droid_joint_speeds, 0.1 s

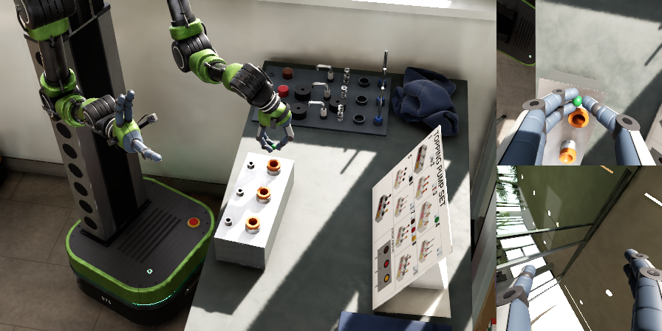R joints 21 -18 142 3 -30 -2, 491 -375 508, 68 -24 69, -65 24 72, 126, tips 0 -75 146, 12 74 147, -12 74 147. L joints -26 18 97 -30 -88 -135, 572 43 152, -1 0 -100, 90 43 0, 5, tips 0 11 145, 12 -10 146, -12 -11 147. Torso joints 671. Base. Camera 1338 -1191 1551, -40 58 -71, 84 55 -3

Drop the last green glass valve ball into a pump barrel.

[0.00, -0.01, 0.01, -0.01, 0.00, 0.00, 0.00, 0.000, 0.000, 0.000, 0.000, 0.000, 0.000, 0.000, 0.000, 0.000, -0.06, 0.16, -0.34, 0.02, 0.17, 0.06, 1.00, 0.000, 0.000, 0.000, 0.000, 0.000, 0.000, 0.000, 0.000, 0.000, 0.000, 0.000, 0.000, 0.00]
